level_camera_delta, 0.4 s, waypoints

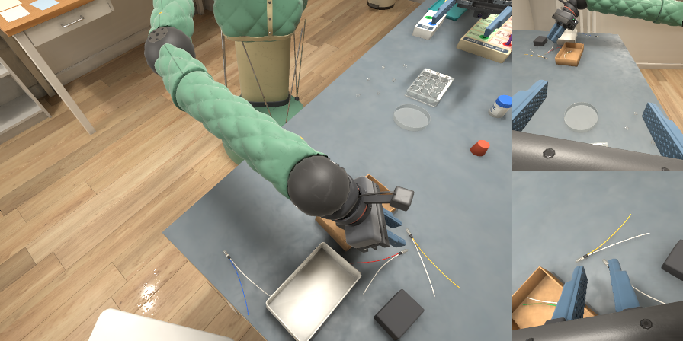R 220 501 215, 73 68 -6, -9 1 -100, 26. L 456 370 671, -73 30 -61, -60 14 79, 110. Camera 571, -5 81 59, 100 6 0

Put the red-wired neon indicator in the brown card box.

R514507487500501501500 L499499501500500500500
